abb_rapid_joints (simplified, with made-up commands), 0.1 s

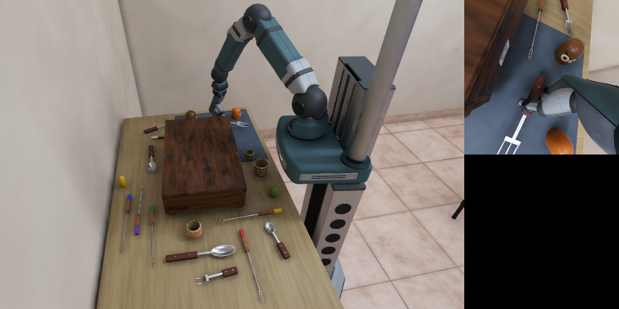R joints 53 47 100 30 -33, 337 -383 36, -54 17 -82, 77 -30 -57, 0, tips 53 36 121, 21 42 115, 5 40 64. Torso joints 699. Base. Camera 350 882 842, -3 -78 -63, -100 4 0
MoveAbsJ [53.3,46.6,100.2,30.2,-33.2], v10, fine, tool0;
g_MoveTo 0.0;
Set_thumb [52.9,35.6,120.5];
Set_index [20.9,42.4,115.5];
Set_middle [5.4,40.1,64.0];
Set_torso [699.1];
Set_base [0.0,0.0,0.0];

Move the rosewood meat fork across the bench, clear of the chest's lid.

MoveAbsJ [53.2,49.3,99.1,29.2,-33.5], v150, fine, tool0;
Set_thumb [45.4,41.9,121.2];
Set_index [20.7,41.3,115.0];
Set_middle [5.4,39.7,64.5];
Set_base [-0.1,0.0,0.0];
